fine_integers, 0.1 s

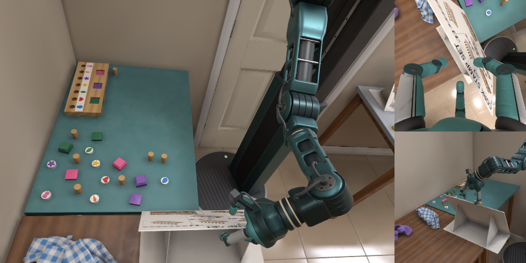R 444 439 310, 21 -27 -94, -96 -25 -15, 61, tips 0 -39 152, 34 19 152, -34 19 152. Base. Camera 705 562 919, -35 -54 -77, -91 37 16
44411,43926,30988,23667,-18680,5238,6091,0,-3855,15235,3366,1944,15224,-3363,1942,15199,0,0,0

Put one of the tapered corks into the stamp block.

44341,43735,31668,23596,-18778,5045,5182,0,-3355,15235,2966,1744,15224,-2963,1742,15199,-19,0,2
